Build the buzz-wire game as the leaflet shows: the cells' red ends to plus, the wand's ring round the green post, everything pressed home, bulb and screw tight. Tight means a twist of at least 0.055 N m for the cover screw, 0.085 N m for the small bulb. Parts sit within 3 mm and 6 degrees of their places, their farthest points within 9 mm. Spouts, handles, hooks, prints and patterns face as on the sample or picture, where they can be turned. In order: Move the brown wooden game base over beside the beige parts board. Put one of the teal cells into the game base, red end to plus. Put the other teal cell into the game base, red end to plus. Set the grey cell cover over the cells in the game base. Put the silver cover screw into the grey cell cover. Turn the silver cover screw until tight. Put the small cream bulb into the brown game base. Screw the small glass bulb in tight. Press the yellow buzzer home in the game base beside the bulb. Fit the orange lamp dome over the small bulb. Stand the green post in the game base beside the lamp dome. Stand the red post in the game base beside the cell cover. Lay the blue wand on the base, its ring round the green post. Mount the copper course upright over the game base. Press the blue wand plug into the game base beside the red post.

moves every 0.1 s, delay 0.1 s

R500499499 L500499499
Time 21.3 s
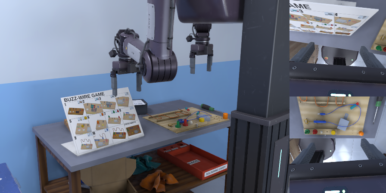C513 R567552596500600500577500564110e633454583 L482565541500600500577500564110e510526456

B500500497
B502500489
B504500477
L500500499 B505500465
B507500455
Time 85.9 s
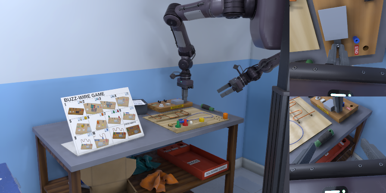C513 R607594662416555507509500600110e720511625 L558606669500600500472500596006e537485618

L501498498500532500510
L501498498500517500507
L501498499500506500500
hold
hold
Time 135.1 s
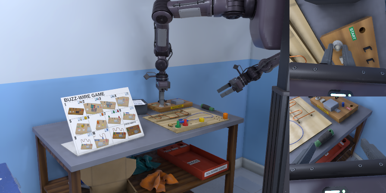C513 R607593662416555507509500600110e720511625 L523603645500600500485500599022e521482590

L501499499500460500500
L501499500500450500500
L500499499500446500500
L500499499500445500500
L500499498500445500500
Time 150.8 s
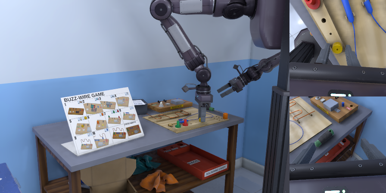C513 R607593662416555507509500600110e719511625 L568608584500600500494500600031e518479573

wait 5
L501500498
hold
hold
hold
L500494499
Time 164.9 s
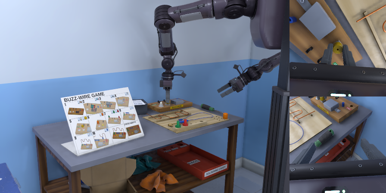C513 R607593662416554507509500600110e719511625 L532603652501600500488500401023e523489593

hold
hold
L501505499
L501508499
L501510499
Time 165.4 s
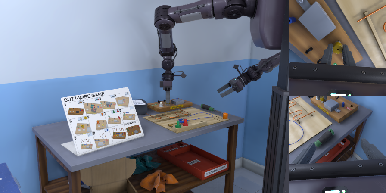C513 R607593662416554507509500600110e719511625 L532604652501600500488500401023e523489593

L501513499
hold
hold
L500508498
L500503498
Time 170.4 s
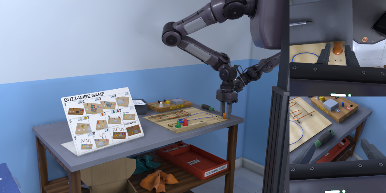C513 R607593662416555507509500600110e719511625 L602610605500600500540500408034e532507601

hold
hold
hold
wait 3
L501494500
L499489501500499500500
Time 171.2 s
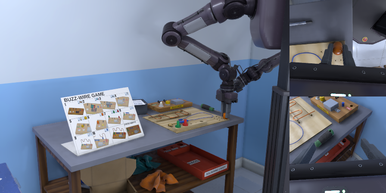C513 R607593662416555507509500600110e719511625 L602610605500600500540500408022e532507601

L487484506500493500500
L473479513500486500500
L460477519500481500500
L452478523500478501500
L449481526500476500500
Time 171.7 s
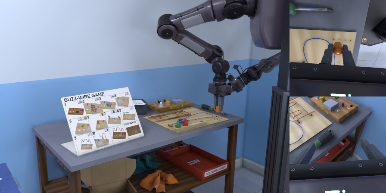C513 R607593662416554507509500600110e719511625 L591601610500600500556500417022e525497594

L447484527500476500500
L446486528500477500500
L446489527500477501500
L445492527500476501500
L445495527500476500500
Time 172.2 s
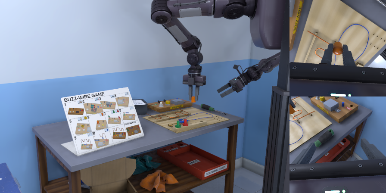C513 R607593662416555507509500600110e719511625 L561593625500600500587500450022e519481581

L445497528501476500500
L446500527501477501500
L451505524500479501500
L459508520500482501500
L473511513500486501500
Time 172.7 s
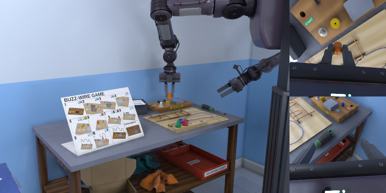C513 R607593662417555507509500600110e719511625 L531593641500600500600500493022e519481581

L485512507501491500500
L494507502501496500500
hold
hold
hold
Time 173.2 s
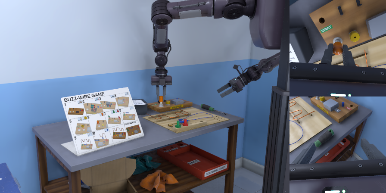C513 R607593662416555507509500600110e720511625 L523597645500600500600500508022e520484584

hold
L501504499503500501500
L501508498507500501500
L501509497511500501500
L501507497513500501500
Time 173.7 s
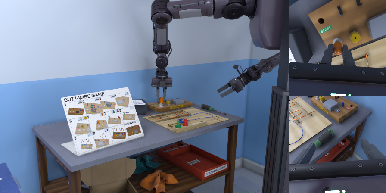C513 R607594662416555507509500600110e719511625 L523600645499600507600500508022e519483583

L501504497509500501500
L500501499503500500500
L501501500
L502501501
L502499501498500500500
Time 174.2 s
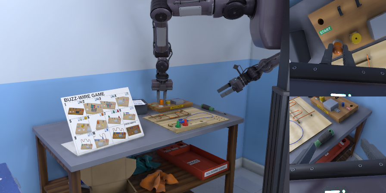C513 R607593662416555507509500600110e719511625 L523602644499599517600500508022e518480579

L502499501496500500500
L501500501495500500500
L500499501494500499500
L499499500495500499500
L499499500496500500500
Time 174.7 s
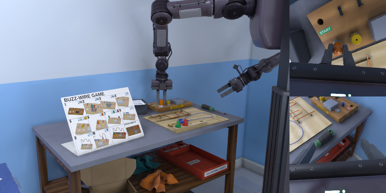C513 R607593662416555507509500600110e719511625 L523602645500600508600500508022e519483582

L499499500496500500500
L499499500496500500500e503504511
L500500499497500500500
L501500499498500500500
L502500499
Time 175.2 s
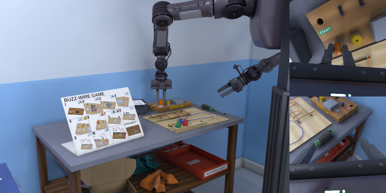C513 R607593662416555507509500600110e719511625 L522603645500600500600500508022e520486586

hold
hold
hold
L501502499
L501505499
L501507499
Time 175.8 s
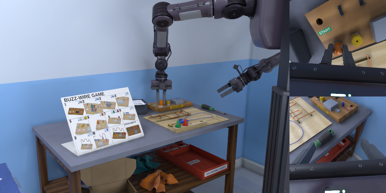C513 R607593662416555507509500600110e719511625 L523604645500600500600500508022e521486587

L501508499
L501512499
L501514499
L501514499
hold
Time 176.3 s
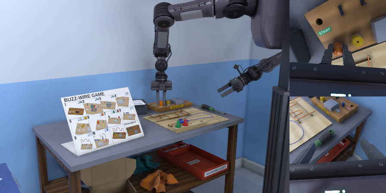C513 R608593662416554507509500600110e719511625 L523604645500600500600500508022e521487588

hold
L501508499
L501503499
L501501499
L501500499500500500511
L501499499
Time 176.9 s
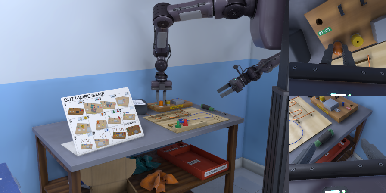C513 R607594662417555507509500600110e719511625 L522604645500600500600500508022e521487587

hold
hold
hold
hold
hold
L501495499
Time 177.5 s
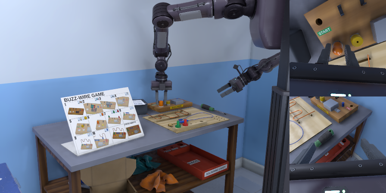C513 R607593662416555507509500600110e720511625 L523604645500600500600500508033e521487587

L501490499
L501486499
L501483496500500500490
L503482480500498500500
L508483462500495500500
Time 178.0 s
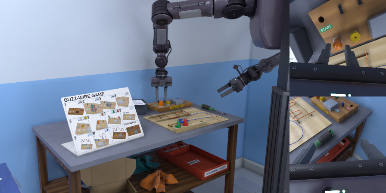C513 R607593662416555507509500600110e719511625 L523598644500600500600500508033e520484585

L510485446500494500500
L512487438500493500500
L513490435500492500500e501470460
L513494435500493500500e505472464
L513499436500493499500e507473470
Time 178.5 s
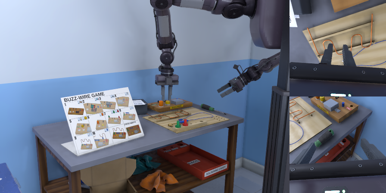C513 R607593662416554507509500600110e719511624 L528591613500600500598500521023e518468565

L512502434499493499500e509475475
L512505436500493500500e508477480
L512508436500493500500e507484486
L511511441500493500500
L509513449500494500500
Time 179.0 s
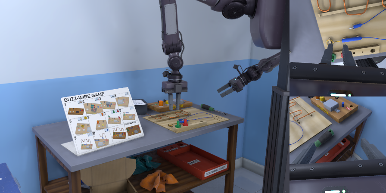C513 R607593662416554507509500600110e719511625 L535594578500600500594500534023e522455552

L507512463500495500500
L505509476500497500500
L503504488
L501501495
hold
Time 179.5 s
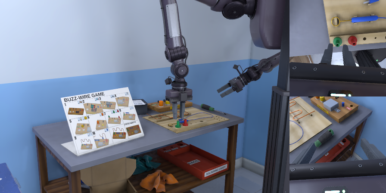C513 R607593662417555507509500600110e719511625 L537599563500600500592500540023e522456553

hold
L500506500
L500513501
L501515501501500500500e493516519
L501514500e494515521
